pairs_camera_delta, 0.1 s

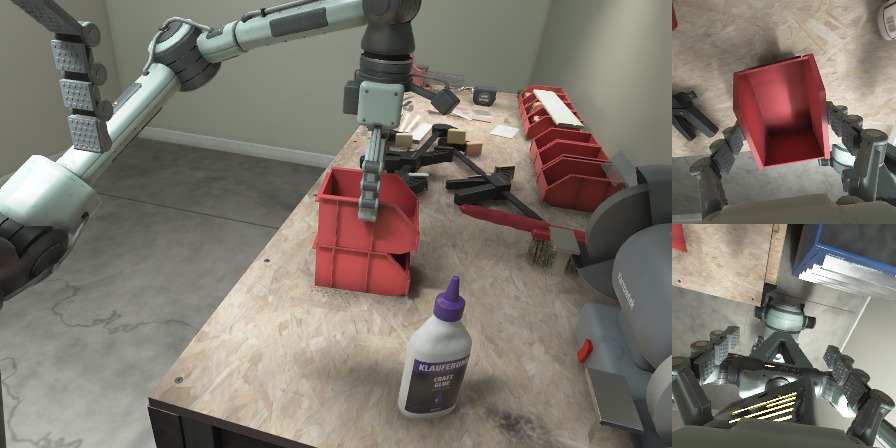R -187 -22 266, -6 86 50, -24 47 -85, 116. L 49 -39 637, -6 87 49, -16 48 -86, 102. Camera 1317, 6 -86 -50

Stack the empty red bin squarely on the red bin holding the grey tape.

R: position x=+0 y=+0 z=+0 | L: position x=-1 y=+0 z=+2 rotation rx=+0.2 ry=-0.1 rz=+0.1 grip=-6
